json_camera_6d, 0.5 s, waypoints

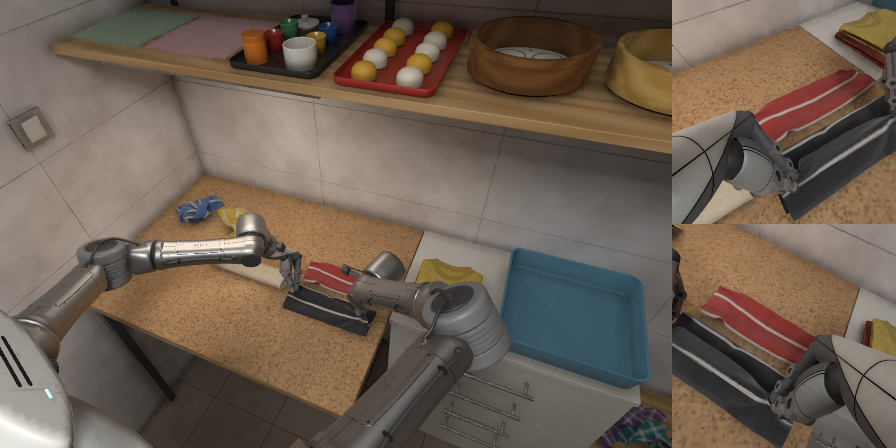R 68 237 1128, -31 85 44, 31 -35 89, 0, tips 17 42 135, 24 50 134, 5 52 136, -11 47 60. L -121 183 1198, 15 96 24, -52 28 -81, 0, tips 16 -39 137, 24 -47 133, 9 -53 136, -11 -46 60. Base. Camera 1806, -5 -72 -69
{"right": {"position": [0.068, 0.237, 1.128], "rotation": [-0.901, -0.405, 0.155, 0.309, -0.347, 0.886], "gripper": 0.000, "thumb": [0.017, 0.042, 0.135], "index": [0.024, 0.050, 0.134], "middle": [0.005, 0.052, 0.136], "ring": [-0.011, 0.047, 0.060]}, "left": {"position": [-0.121, 0.183, 1.198], "rotation": [0.841, 0.009, -0.542, -0.522, 0.283, -0.805], "gripper": 0.000, "thumb": [0.016, -0.039, 0.137], "index": [0.024, -0.047, 0.133], "middle": [0.009, -0.053, 0.136], "ring": [-0.011, -0.046, 0.060]}, "base": [0.000, 0.000, 0.000]}

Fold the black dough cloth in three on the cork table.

{"right": {"position": [0.074, 0.241, 1.145], "rotation": [-0.899, -0.405, 0.164, 0.308, -0.321, 0.895], "gripper": 0.000, "thumb": [0.019, 0.061, 0.128], "index": [0.023, 0.044, 0.132], "middle": [0.005, 0.043, 0.131], "ring": [-0.011, 0.047, 0.060]}, "left": {"position": [-0.115, 0.186, 1.215], "rotation": [0.845, 0.008, -0.535, -0.518, 0.262, -0.815], "gripper": 0.000, "thumb": [0.019, -0.066, 0.128], "index": [0.023, -0.043, 0.131], "middle": [0.006, -0.043, 0.131], "ring": [-0.011, -0.046, 0.060]}, "base": [0.000, 0.000, 0.000]}
